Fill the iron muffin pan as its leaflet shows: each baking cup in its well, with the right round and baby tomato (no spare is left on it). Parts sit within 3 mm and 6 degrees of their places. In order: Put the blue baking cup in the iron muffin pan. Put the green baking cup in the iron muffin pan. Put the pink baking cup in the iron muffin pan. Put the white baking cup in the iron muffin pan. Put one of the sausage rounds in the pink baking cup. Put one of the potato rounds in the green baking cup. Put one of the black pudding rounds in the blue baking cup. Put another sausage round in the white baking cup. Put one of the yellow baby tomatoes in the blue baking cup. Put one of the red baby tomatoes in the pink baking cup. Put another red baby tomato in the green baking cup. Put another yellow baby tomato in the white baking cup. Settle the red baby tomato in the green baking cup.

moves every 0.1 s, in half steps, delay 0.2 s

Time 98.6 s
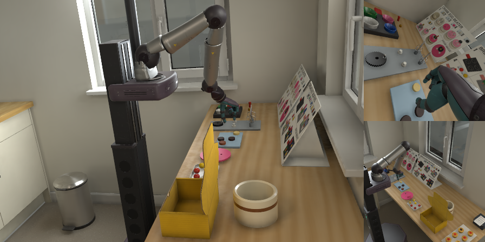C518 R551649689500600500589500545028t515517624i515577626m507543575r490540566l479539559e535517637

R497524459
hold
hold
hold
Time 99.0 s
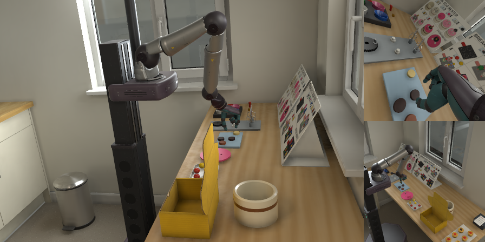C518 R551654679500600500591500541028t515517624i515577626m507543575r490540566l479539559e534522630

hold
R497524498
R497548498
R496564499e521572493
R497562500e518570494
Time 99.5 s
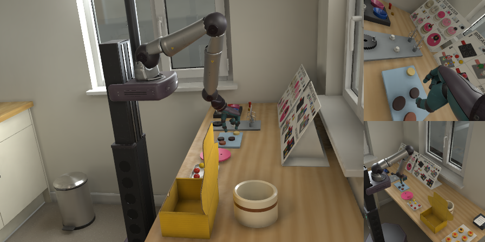C518 R551656678500600500591500541028t515517624i515577626m507543575r490540566l479539559e535525629

R497544500e512548497
Re505528497
hold
hold
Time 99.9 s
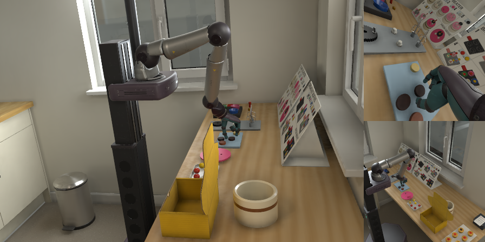C518 R551665678500600500591500541028t515517624i515577626m507543575r490540566l479539559e537533629

hold
hold
Rt500512500i500488499
hold
Rt500501500i500497500
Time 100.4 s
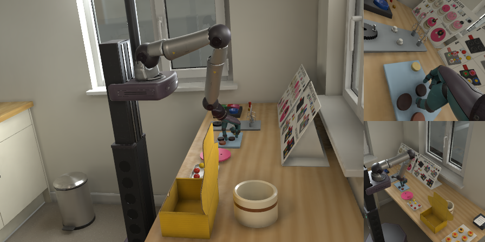C518 R551665678500600500591500541027t515518624i515576626m507543575r490540566l479539559e537534628

Rt501503499i501495499m500500498r500500498l500500499
Rm500500497r500500497l501500498
Rt500505499m500500497r500500497l501500497
Rm500500497r500500497
Rm500500497r500501498l500501498
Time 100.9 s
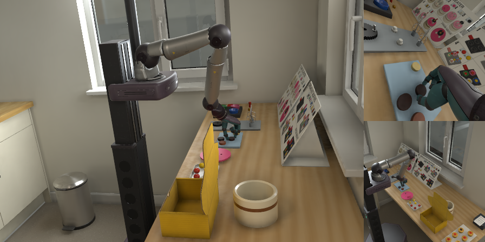C518 R551665678500600500591500541016t515525624i515567625m507543572r490540564l479539558e537534628

hold
Rr500501499l500501499
hold
Rt500502500i500497500
Rt500498500i500502500m500500502r500500502l500500502
Rt500494500i500507500m499500505r500498503l500498503
Rt500493500i500508500r500498503
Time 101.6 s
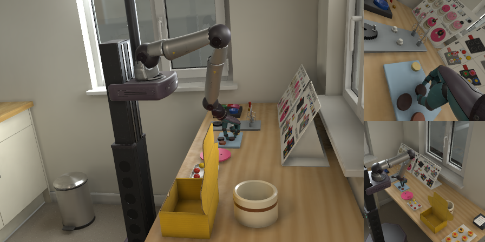C518 R551665678500600500591500541018t515523624i515569625m507543570r490541562l479540556e537534628

Rm500500502r500500502l500499502
Rm500500501r500500502
Rr500501501
Rr500500501l501501501
R494490501
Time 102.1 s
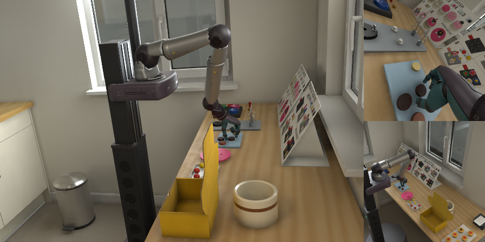C518 R551665678500600500591500541027t515517624i515576625m506543574r490540565l478539559e537534628

R489472501
R471460505
R444458509
R429468512
R429484512
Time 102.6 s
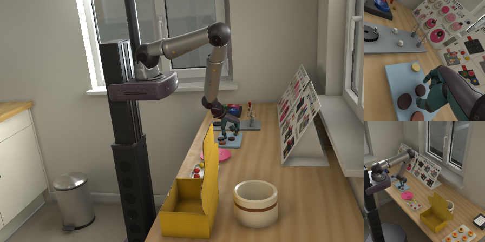C518 R548661679500600500591500541028t515517624i515576625m506543574r490540566l479539560e537530629

R447494509
R466500504
hold
hold
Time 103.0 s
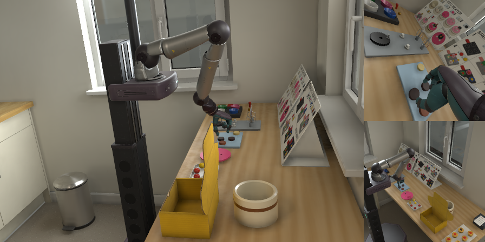C518 R539659681500600500591500541028t515517624i515576625m506543574r490540566l479539560e537531630

hold
hold
R497514500
R497528500
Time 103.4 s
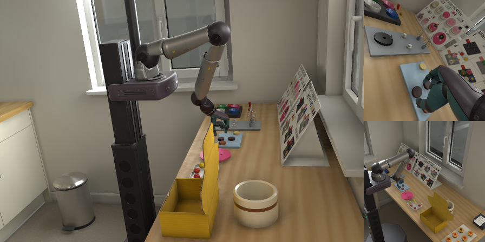C518 R537659681500600500591500541028t515517624i515576625m506543574r490540566l479539560e537531630

R497536500
R497534500
R497524500
hold
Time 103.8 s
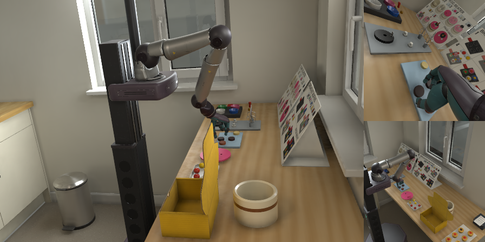C518 R537664681500600500591500541028t515517624i515576625m506543574r490540566l479539560e538536630

hold
hold
hold
Rt500506500i500494500
Rt500503500i500496500
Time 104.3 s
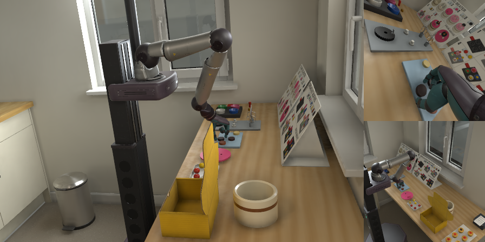C518 R537665681500600500591500541028t515517624i515576625m506543574r490540566l479539560e539538630

Rt500504500i500496500m500500498r500501498l500500498
Rt500503500i499496500m500500501r500501500l500499500
Rt500504500i499495500m500500501
Rt500504500i500495500l500500501
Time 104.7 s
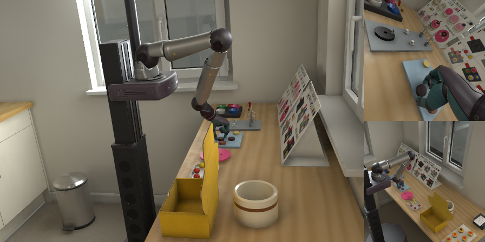C518 R537665681500600500591500541020t515522624i515571626m506543573r491540565l479539559e539538630

Rt500504500i500495500
Rt500502500i501496499
R498498499t500503499i501495498m500500498r500500498l500500498
R498486499t501505499i501493499m500500497r499500497e495488493
R499470502t500506499i500494499m500500497l500500497
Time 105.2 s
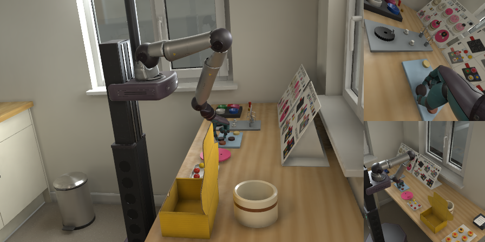C518 R537665681500600500591500541017t515523624i515567625m506543574r491541565l479539559e539538630

R502450517500498500500i500495499m500500497r500500497
R509438537500494500500
R518432568500488500500t501506499m500501498r500501498l500501498
R525434594500482500500
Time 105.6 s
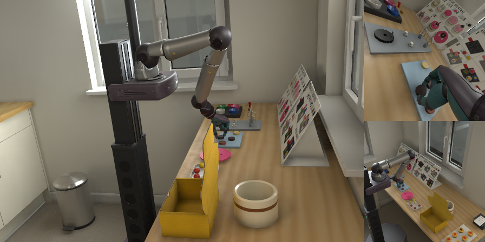C518 R538661682500600500591500542017t515523624i515567625m506543570r490541562l478539556e538532631

R533442613500478500500
R536452625500476500500
R538460632500474500500e502454604
R537468637500474500500
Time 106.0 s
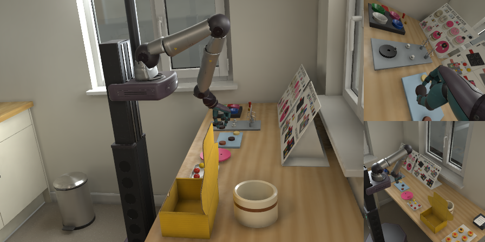C518 R543650698500600500586500551017t515524624i515567625m506544569r490541561l478540555e539521645

R539474638500472500500
R537478639501472498500
R540484639501470498500
R539488638501470498500
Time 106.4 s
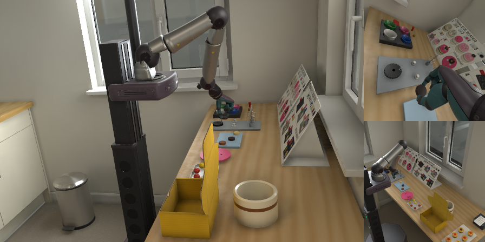C518 R549647717500600499579501562017t515524624i515567625m506544569r490541561l478540555e539516662

R539492638500470500500
R539496638502470501500
R537500639502472501500
R539506638501472498500
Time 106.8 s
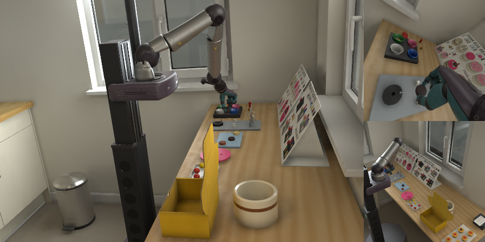C518 R555645739500600499568501574017t515524624i515567625m506544569r490541561l478540555e537515678

R540512636501474498500
R538518632501476498500
R532524620501480498500
R528526606501484498500
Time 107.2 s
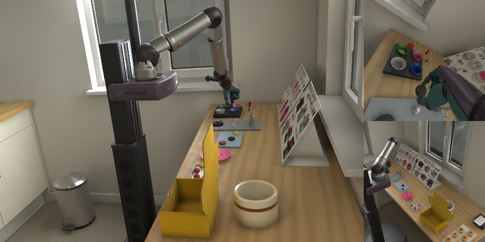C518 R562647760500600500556501583017t515524624i515567625m506544569r490541561l478540555e535521693

R522528581501488498500
R515526558
R508518535
hold
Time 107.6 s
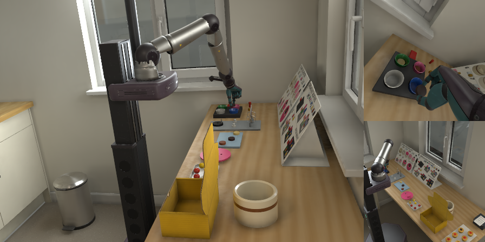C518 R567651776500600500548500587017t515524624i515567625m506544569r490541561l478540555e533529704

R501502506
hold
hold
hold
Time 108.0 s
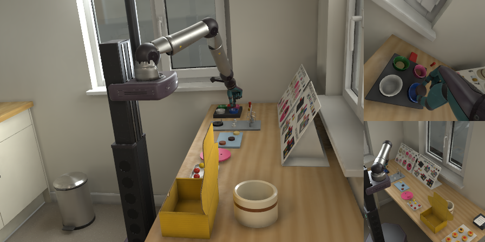C518 R568653780500600500548500588017t515524624i515567625m506544569r490541561l478540555e532531706

R497512500
R499524502
R499530502
R500528500
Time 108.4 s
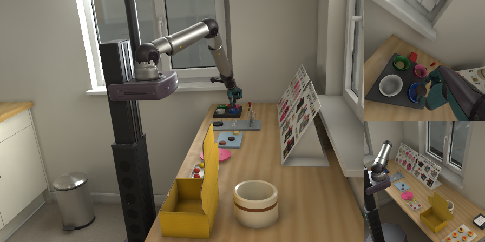C518 R568655780500600500548500588017t515524624i515567625m506544569r490541561l478540555e533533706

hold
hold
R498502499
hold
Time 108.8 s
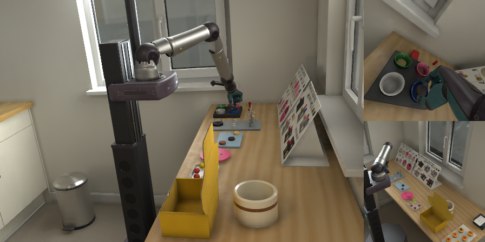C518 R568659780500600500548500588017t515524624i515567625m506544569r490541561l478540555e534536706

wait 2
Rt500504499i500497499
Rt500501500i500499500
Rt500499500i500501500
Rt500497500i500503500
